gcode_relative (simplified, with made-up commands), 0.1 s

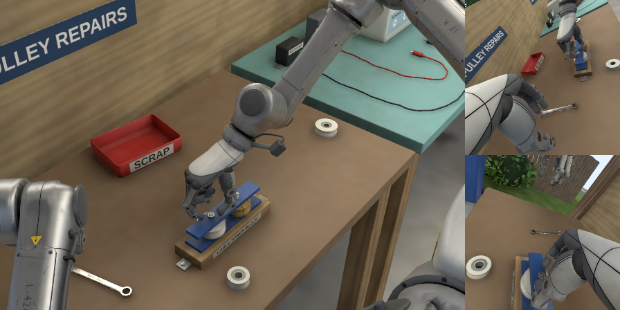R 558 24 76, -10 10 -99, 46 88 5, 13, tips 16 31 123, 18 72 124, 6 47 80, -11 44 71. L 585 324 181, 0 0 -100, -58 82 0, 47, tips 13 -19 134, 26 -82 135, 6 -82 135, -11 -44 71. Base. Camera 6 628 861, 50 -61 -61, -77 -64 1

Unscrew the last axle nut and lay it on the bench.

T1 G91 G1 X-0.1 Y-1.1 Z-0.2 A-0.2 B-0.2 C-1.0 S12.7
T2 G91 G1 X-0.1 Y0.3 Z0.0 A0.0 B0.0 C0.0 S46.9
